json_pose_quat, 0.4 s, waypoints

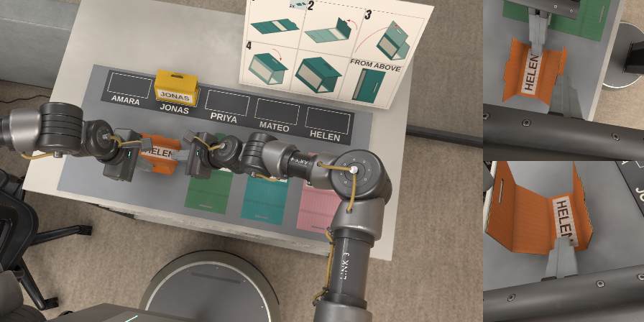R 499 123 801, 1 77 -63, 100 -2 0, 0. L 444 173 884, -1 -34 -94, -100 2 0, 0. Base. Camera 269 -106 1879, 22 5 -97, 17 -99 -1
{"right": {"position": [0.499, 0.123, 0.801], "rotation": [0.300, -0.644, -0.634, -0.305], "gripper": 0.000}, "left": {"position": [0.444, 0.173, 0.884], "rotation": [0.125, 0.691, -0.702, 0.120], "gripper": 0.000}, "base": [0.000, 0.000, 0.000]}

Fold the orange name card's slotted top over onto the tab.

{"right": {"position": [0.499, 0.122, 0.795], "rotation": [0.297, -0.647, -0.635, -0.301]}, "left": {"position": [0.511, 0.172, 0.885], "rotation": [0.124, 0.691, -0.702, 0.121]}}
